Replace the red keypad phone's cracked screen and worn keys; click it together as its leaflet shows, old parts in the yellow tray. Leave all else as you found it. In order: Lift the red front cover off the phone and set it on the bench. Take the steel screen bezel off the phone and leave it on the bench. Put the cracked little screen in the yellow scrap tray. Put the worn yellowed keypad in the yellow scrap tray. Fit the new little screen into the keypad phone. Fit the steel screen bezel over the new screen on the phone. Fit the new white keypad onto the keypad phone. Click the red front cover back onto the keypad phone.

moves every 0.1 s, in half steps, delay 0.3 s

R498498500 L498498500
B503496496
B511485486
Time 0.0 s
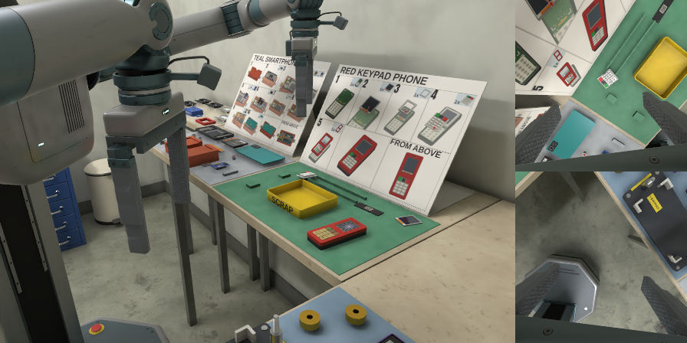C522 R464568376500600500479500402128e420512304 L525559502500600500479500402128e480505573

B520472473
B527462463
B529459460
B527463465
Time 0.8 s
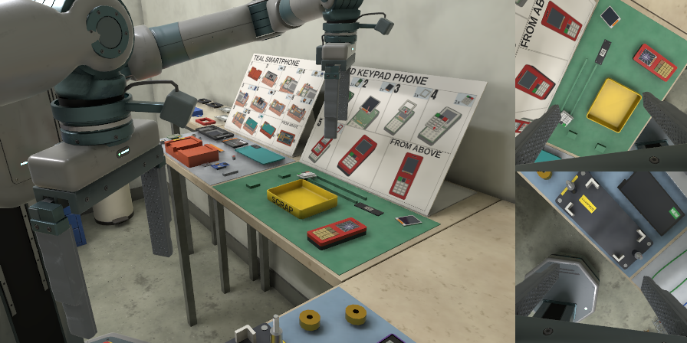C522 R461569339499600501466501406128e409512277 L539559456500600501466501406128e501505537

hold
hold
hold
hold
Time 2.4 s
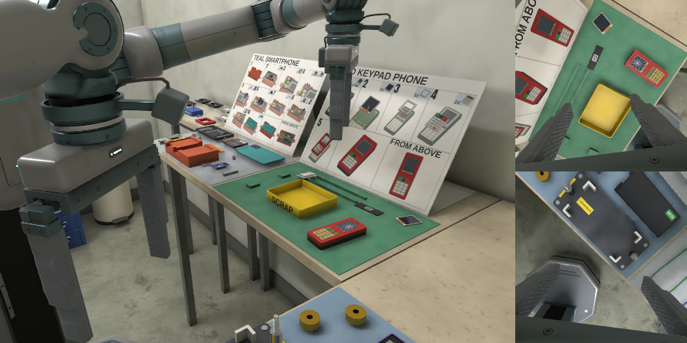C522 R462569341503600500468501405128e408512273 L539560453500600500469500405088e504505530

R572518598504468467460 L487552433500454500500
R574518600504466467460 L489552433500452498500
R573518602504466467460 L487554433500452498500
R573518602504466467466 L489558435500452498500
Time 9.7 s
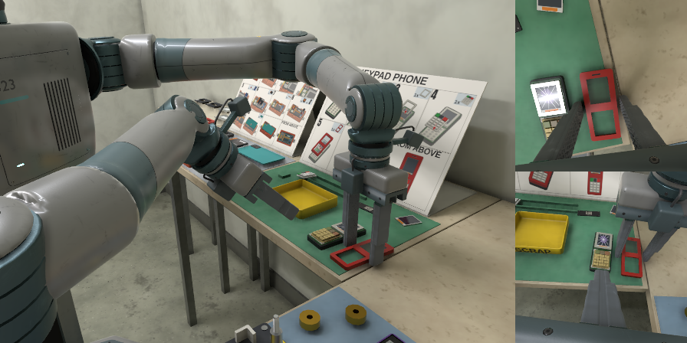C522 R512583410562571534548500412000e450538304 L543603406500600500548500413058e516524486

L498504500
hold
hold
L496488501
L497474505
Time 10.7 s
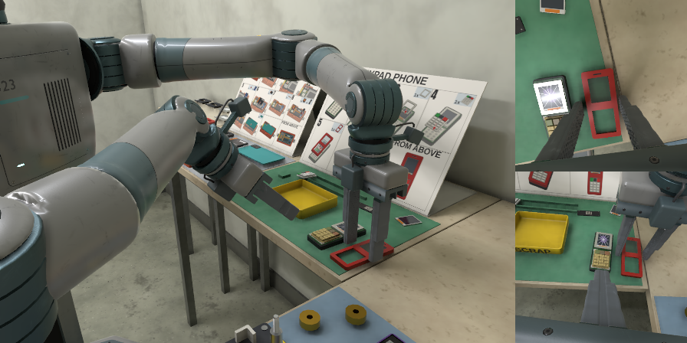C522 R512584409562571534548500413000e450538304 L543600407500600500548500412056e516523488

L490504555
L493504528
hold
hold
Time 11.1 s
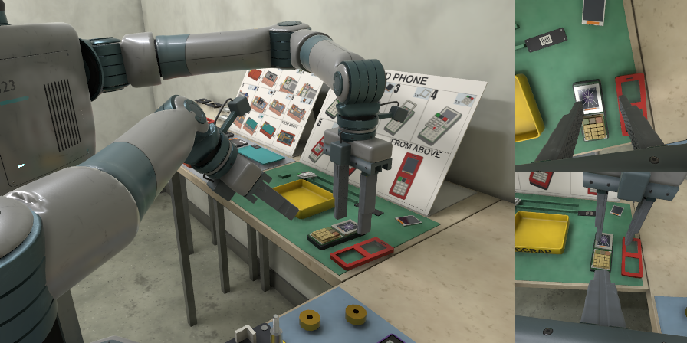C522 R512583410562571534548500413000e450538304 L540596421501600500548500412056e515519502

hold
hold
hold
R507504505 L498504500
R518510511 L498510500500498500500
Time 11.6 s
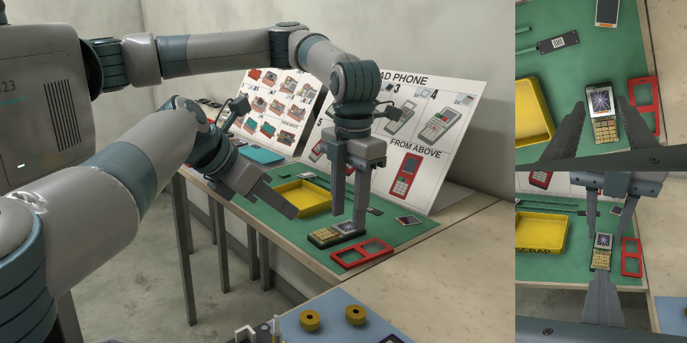C522 R512584410562571534548500412000e450538304 L540596425500600500548500412051e514519506

R537520521 L498516500
R552526528 L498518500
R561532533 L498514500
R562534535 L498510500
R557534532
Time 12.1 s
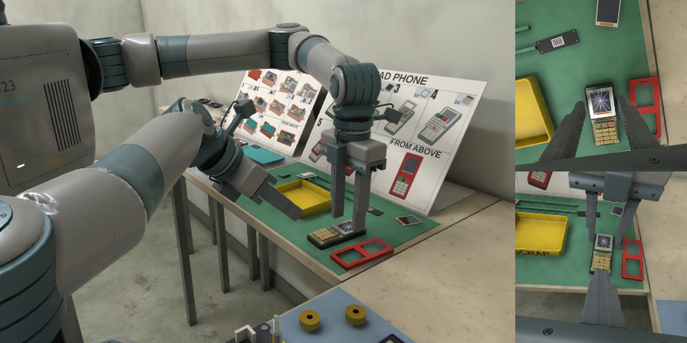C522 R515585411562571534548500413000e451539306 L540598425500600500549500413051e514520506

R549530529 L498502500500500500474
R539526523
R530522519 L498498498
R521516512
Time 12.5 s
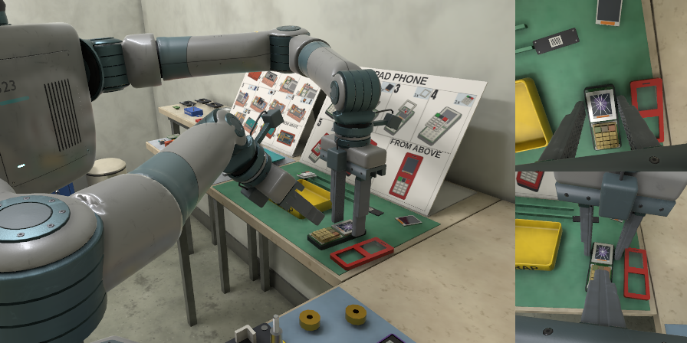C522 R524590416561571534549500413000e456542314 L540600425500600500549500413051e514522506

R514512508
R507510505
R502512502
R502512500
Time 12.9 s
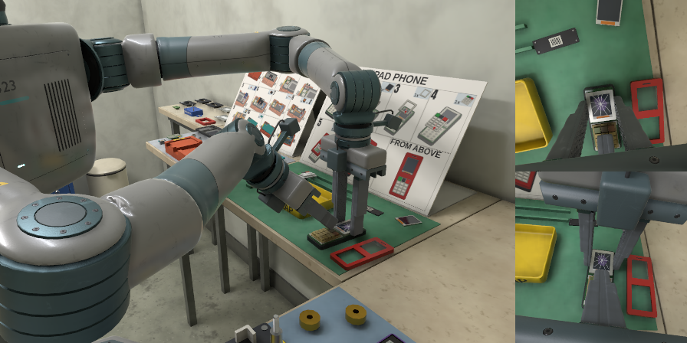C522 R532596421562571534548500413000e459545319 L540601425500600500549500413040e514522506

R502510500
L498494498
L498492498
L498488498
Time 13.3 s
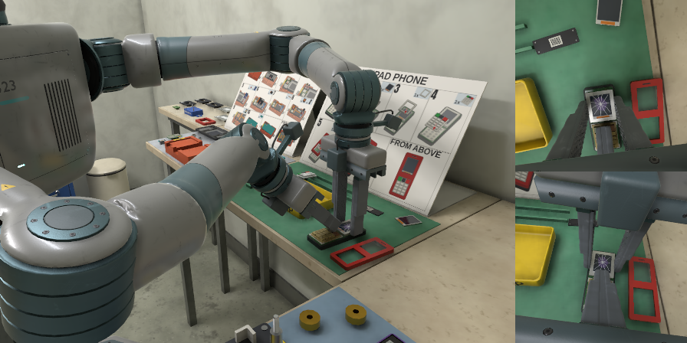C522 R533597422562571535549500413000e459546320 L540601425500600500549500413040e514522505

L498484498
L498482498
L498486500
hold
L500496500
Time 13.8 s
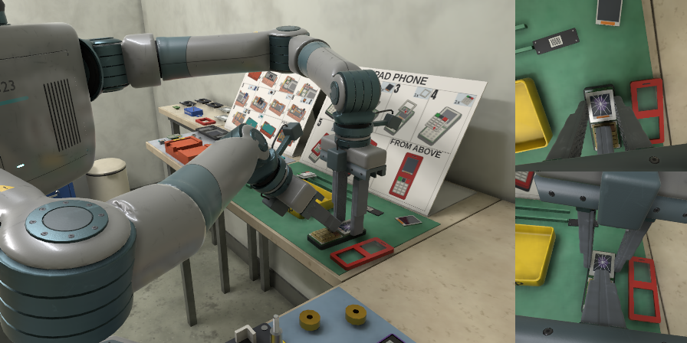C522 R533597422562570535549500413000e459546320 L540600425500600500549500413040e514522505

hold
R500510498
hold
hold
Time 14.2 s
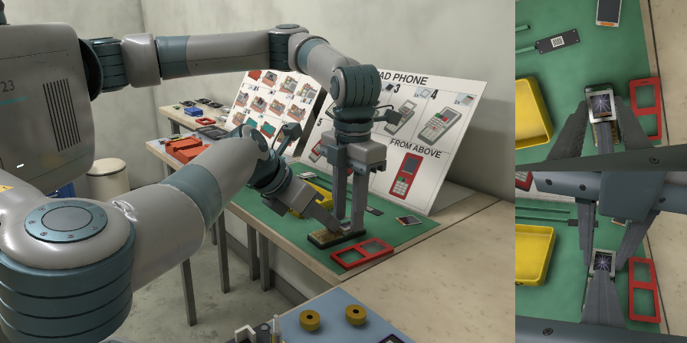C522 R533597422562570535549500413000e459546320 L540598425500600500549500413040e514521506

R496500499
R491488496
R482476489
R470460481 L498496500
R446444464 L502492502
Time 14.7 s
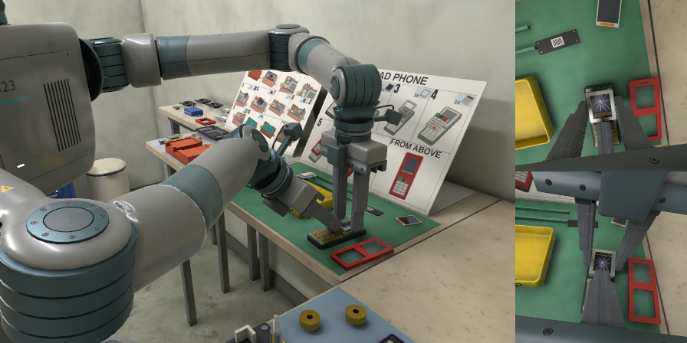C522 R533597422562570535549500413000e459547320 L540598425500600500549500413040e514521506

R427436447 L513490506
R414444423 L535490514
R411458409 L555494522
R419478408 L567502528
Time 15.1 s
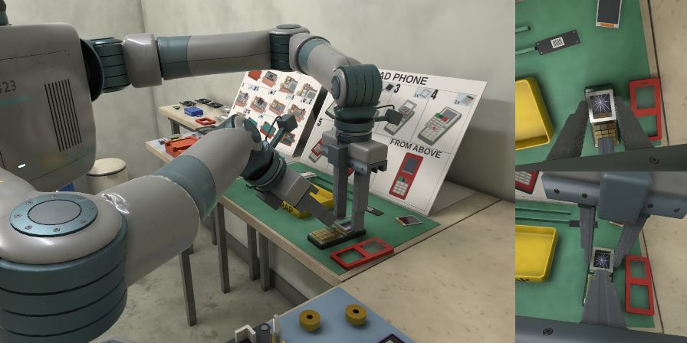C522 R529592419562571534548500413000e458543316 L540598425500600500549500413040e514521506

R431488418 L565510528
R449494439 L549520521
R465496458 L531528514e501512494
R479498478 L514530508
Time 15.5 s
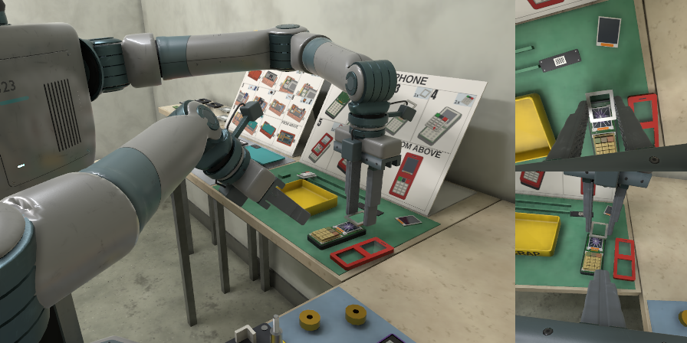C522 R515584405562570534548500412000e447538301 L548597428499600500549500413040e514521506

L505524503
hold
R498498498 L498504498500500498510
L498498500500500500509
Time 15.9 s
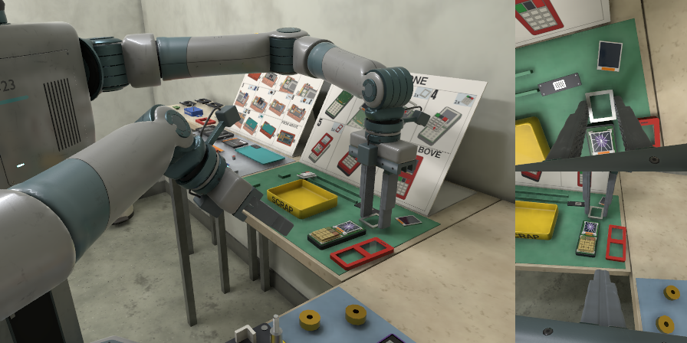C522 R508584396562571534548500413000e439537293 L555601431500600500549501413040e514523506

hold
R498498500 L498498500
hold
hold
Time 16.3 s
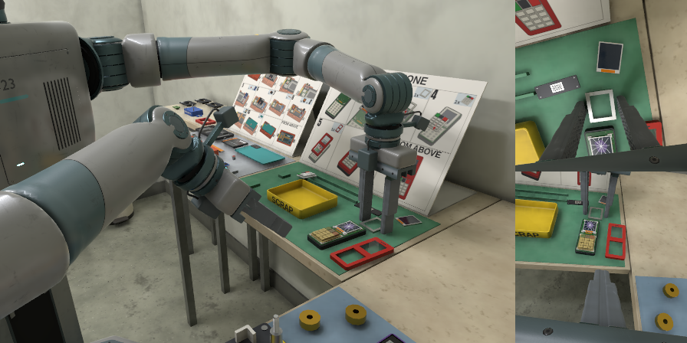C522 R508584396562571534548500413000e439537292 L555603431500600500549500413049e514524505

L498486500
L494472499
L474456491
L449452479
L429462471
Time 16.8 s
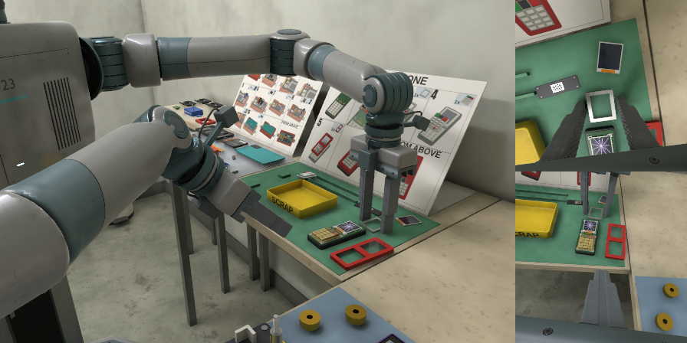C522 R508584396562571534548500412000e439537293 L555603431500600500549500413049e514524505

L423480470500500500495
L436496476
L454504483
L474504491
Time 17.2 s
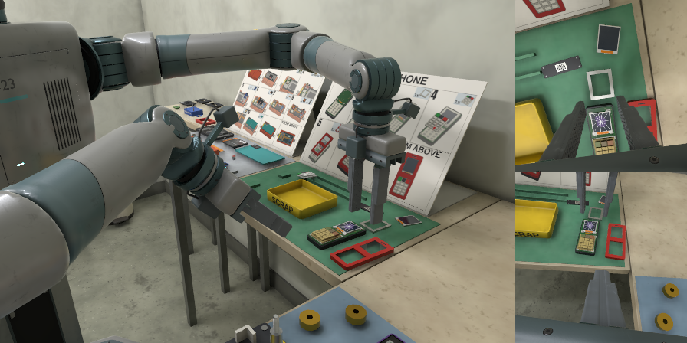C522 R508584396562571534548500413000e439537293 L547596428500600500549500413046e514520506

hold
hold
hold
hold
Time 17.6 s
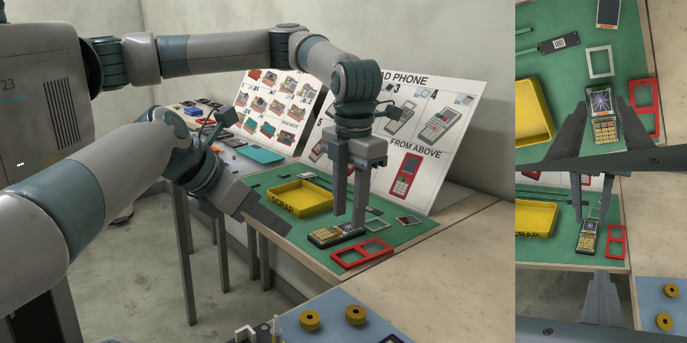C522 R508584396562571534548500413000e439537293 L540596425500600500549500413044e514520506

L498506500e501498494
L498512500500502500500
L498518500
L498516500
L498516500
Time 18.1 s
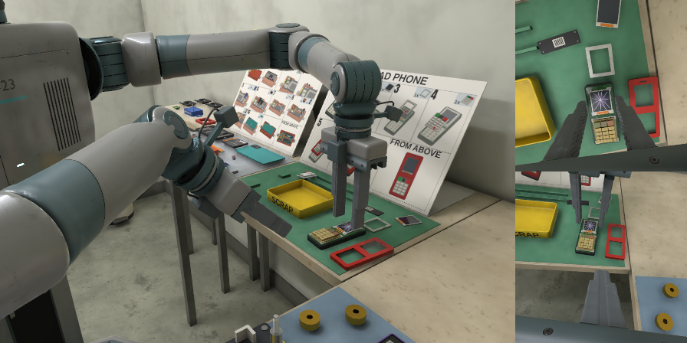C522 R508584396562571534548500412000e439537293 L540597425500600500549500413044e514520506

L498510500
L498506500
hold
hold
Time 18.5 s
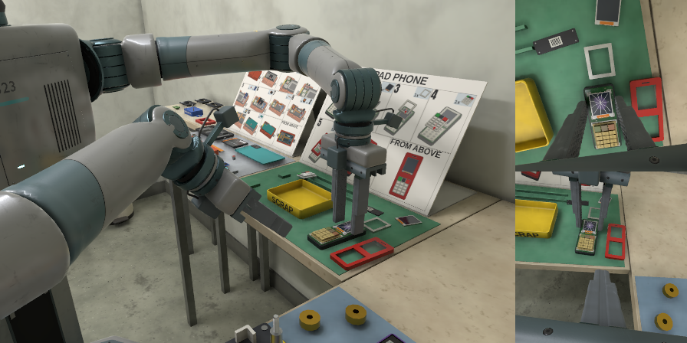C522 R508584396562571534548500412000e439537292 L540600425500600500548500412044e514521506

L498498500500500500495
hold
L498498500500500500495
hold
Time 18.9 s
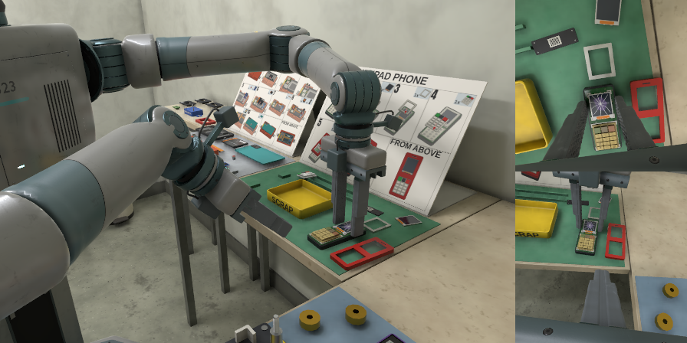C522 R508584396562571534548500413000e439537293 L540601425500600500548500412044e514522506

L498498498500500498495
hold
L498496500500500500495
L498486500
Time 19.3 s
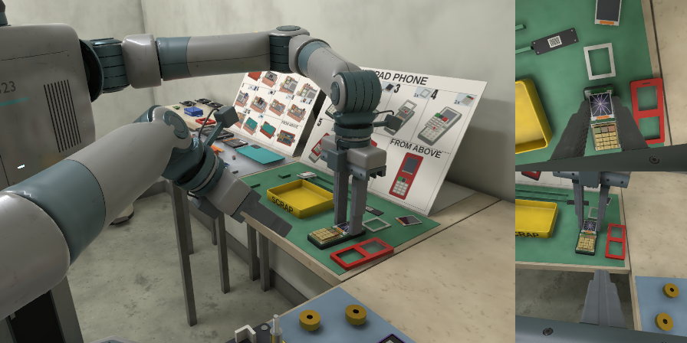C522 R508584396562571534548500413000e439537293 L540601425500600500548500412034e514522506

L497474505
L489460527
L478456553
L466466588
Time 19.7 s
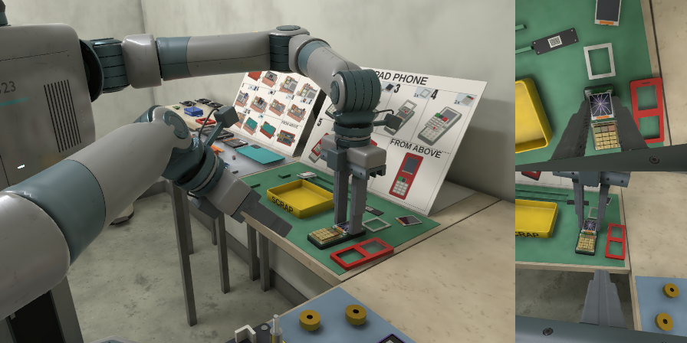C522 R508584396562571534548500413000e439537293 L540600425500600500548500412033e514522506

L456478610
L452490621e458496618
L452496621e454498611
L458502608e454498599
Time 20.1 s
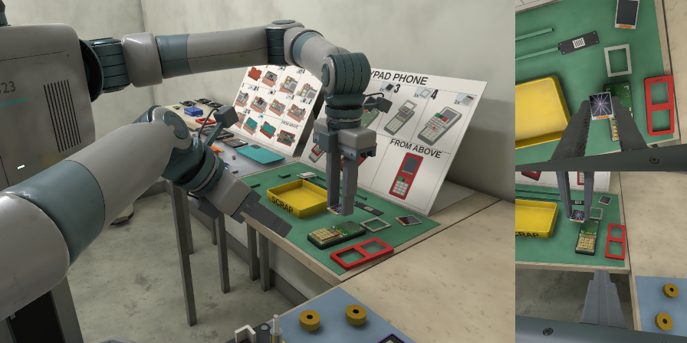C522 R508584396562571534548500413000e439537292 L536594435500600500548500412033e512519514

L463504591e459508581
L472508567e468508557
L482508544
L490506522
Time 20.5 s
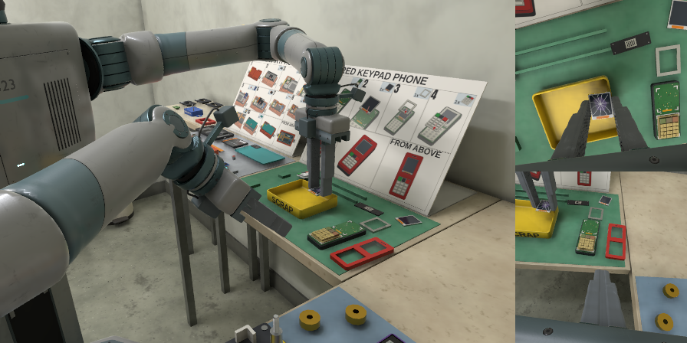C522 R508584396562571534548500413000e439537292 L529593454500600499548499412033e504518534

hold
L496498501
hold
hold
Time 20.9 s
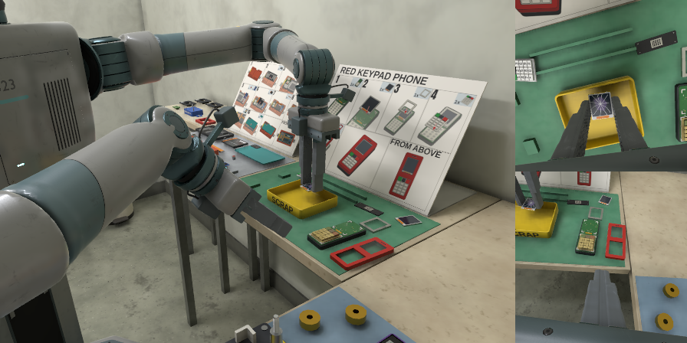C522 R508584396562571534548500412000e439537292 L526595462500600500548500412033e499519542

hold
L497506496
L497512494
L497522494
L497526496
L498526498
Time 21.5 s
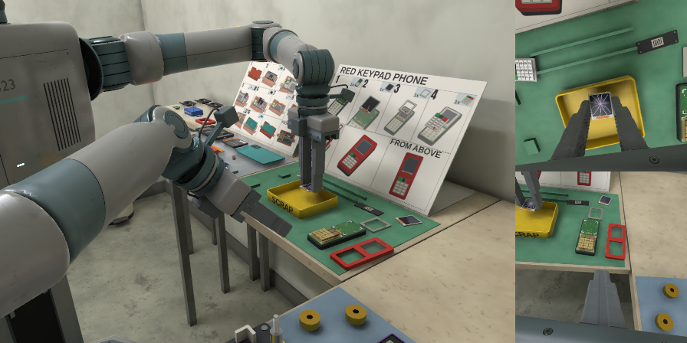C522 R508584396562571534548500413000e439537293 L526595462500600500548500412033e499519542

L498522498
L498516498
L498510498
hold
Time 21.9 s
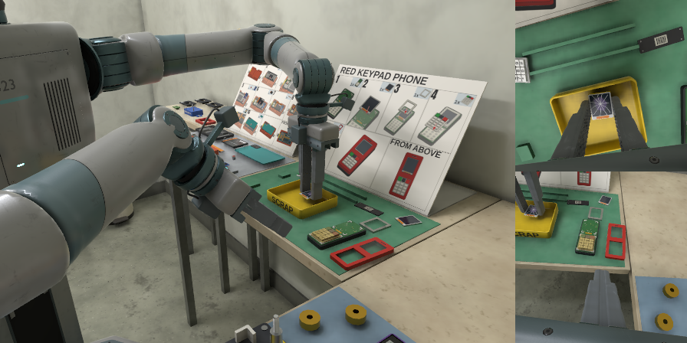C522 R508584396562571534548500413000e439537293 L525600461500600500548500412033e500521542

L498500500500500498510
L498498500500500498507
hold
L498498498500500500500
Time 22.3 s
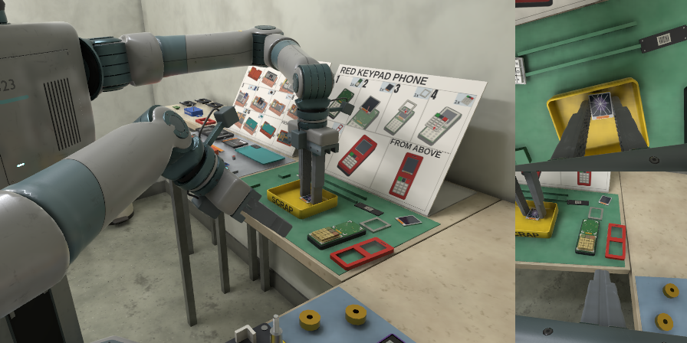C522 R508584396562571534548500413000e439537293 L525602461500600500548500412033e500522541

L498496498
L498486498
L498472498
L497464496
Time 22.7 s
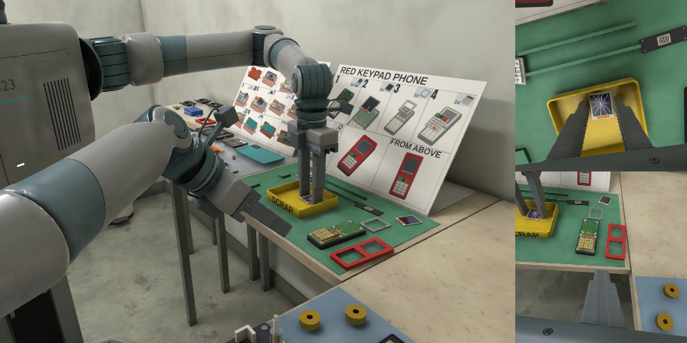C522 R508584396562571534548500413000e439537293 L525602461500600500548500412040e500522542

L498462488
L501466461
L502468428
L504476393e550480401
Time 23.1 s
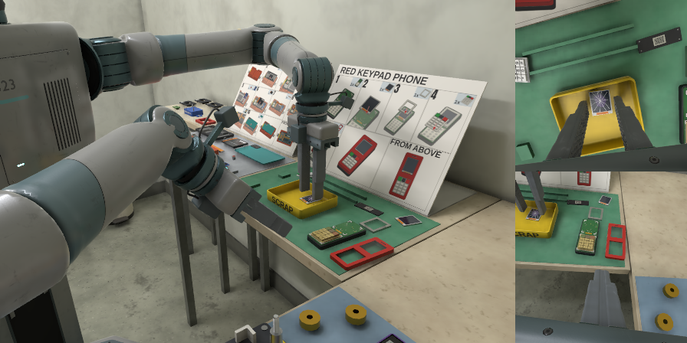C522 R508584396562571534548500413000e439537293 L525599461500600500548500412040e500521542

L504484373500500500508
L504494365
L504498365
L503504379
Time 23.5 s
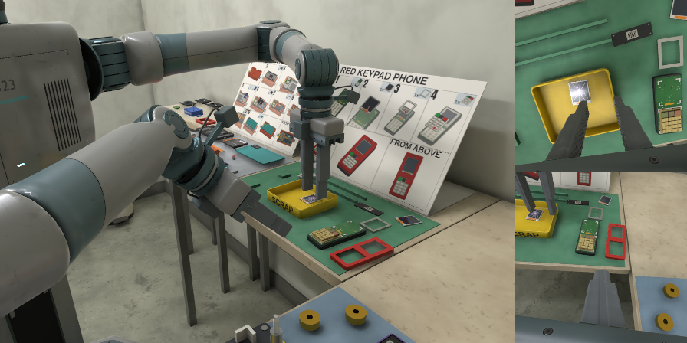C522 R508584396562571534548500412000e439537293 L526593449500600500548500412040e505519533

L502508398
L500514427
L501516453
L500512478
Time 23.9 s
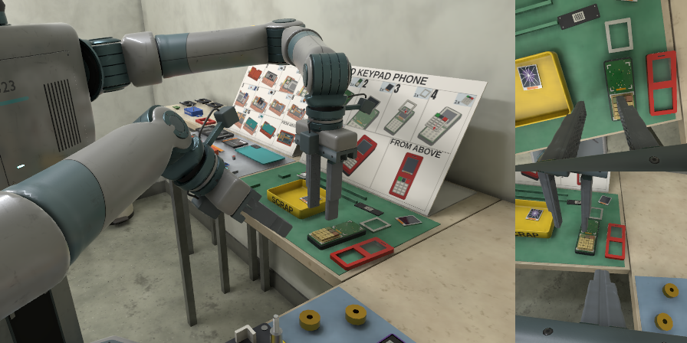C522 R508584396562571534548500412000e439537293 L528594427499600500548501413048e513518512

hold
hold
hold
L496506501
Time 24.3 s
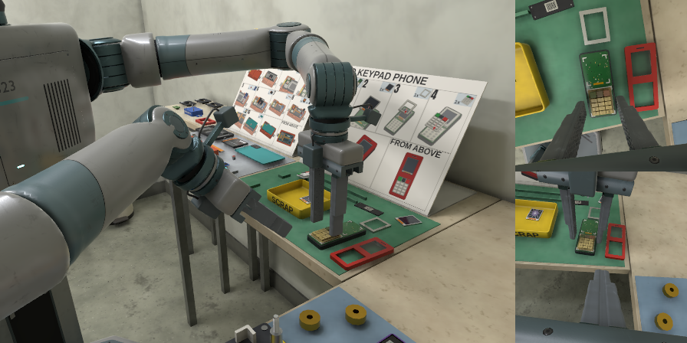C522 R508584396562571534548500413000e439537293 L528596419500600500548500413048e515520502

L498512500
L498518500
L498518500
L498514500
L498510500
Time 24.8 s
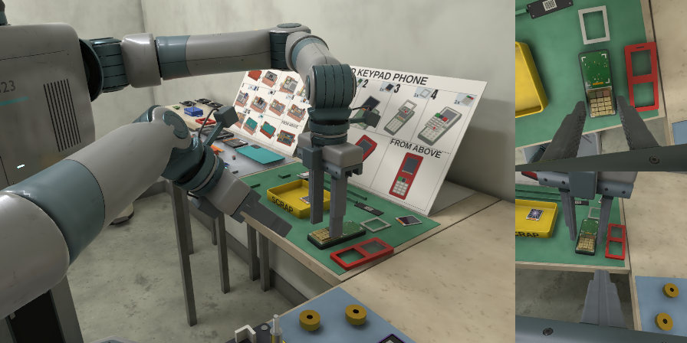C522 R508584396562571534548500413000e439537292 L528597418500600500548500412048e515520502

Le501496494
hold
hold
hold
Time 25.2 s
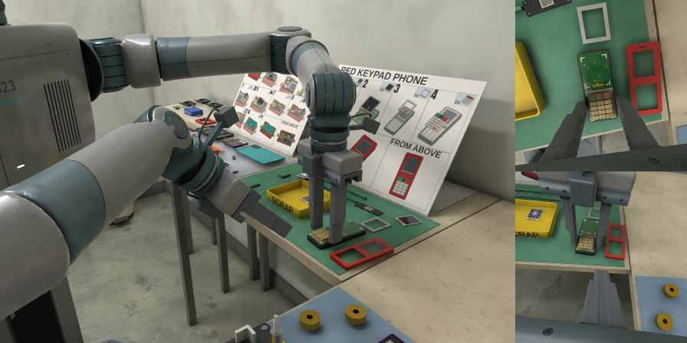C522 R508584396562571534548500412000e439537292 L528600419500600500548500412048e515522502

hold
L498498500500500500495
hold
L498498500500500500495
